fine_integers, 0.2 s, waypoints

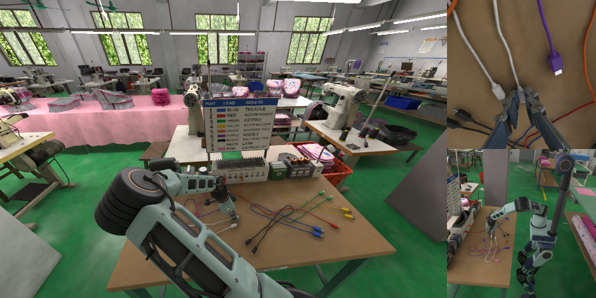R 463 25 24, 7 -34 -94, 98 18 1, 13. Base. Head -6 32. Camera 9 126 723, 84 -9 -53, -10 -99 0
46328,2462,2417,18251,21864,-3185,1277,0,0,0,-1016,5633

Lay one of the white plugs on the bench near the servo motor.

46404,3209,4317,18200,21901,-3175,0,0,-21,0,-1010,5614
